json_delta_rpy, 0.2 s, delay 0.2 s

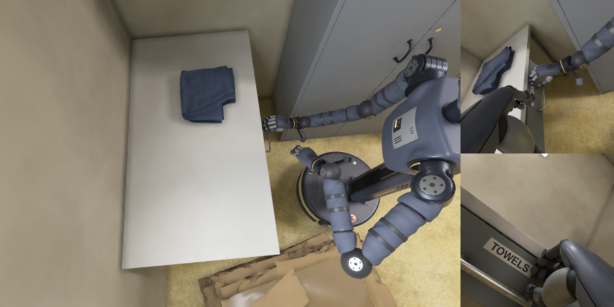R 593 -106 737, 84 28 -47, 45 15 88, 16, tips 15 32 124, 21 63 126, 4 63 126, -13 63 122, -28 65 109. L 403 92 903, 6 -1 -100, -57 82 -4, 96, tips 15 12 123, 21 -106 124, 4 -106 125, -12 -107 122, -28 -104 102. Base. Camera 639 502 2025, 8 -32 -94, -98 -19 -2

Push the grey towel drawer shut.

{"right": {"position": {"x": 2.7, "y": 1.6, "z": 0.5}, "grip": 0.23}}
